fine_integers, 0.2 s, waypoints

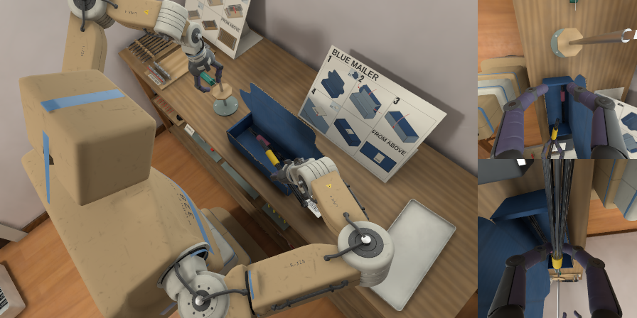R 411 -82 126, 12 50 -86, -97 25 1, 11, tips 0 -14 145, 0 13 146. L 429 278 253, 15 0 -99, 99 0 15, 30, tips 0 24 146, 0 -23 147. Base. Camera 111 -380 1029, 22 42 -88, 76 -64 -12
41060,-8184,12576,-16475,21206,4605,1087,0,-1427,14541,0,1320,14605,42941,27775,25272,21463,21460,1632,2983,0,2356,14631,0,-2287,14662,0,0,0

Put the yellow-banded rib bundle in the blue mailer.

43996,1109,12669,-18631,19603,5110,24,0,528,13571,0,-1676,13009,42934,27774,25261,21469,21464,1631,2942,0,2354,14635,0,-2322,14704,-2,1,-1
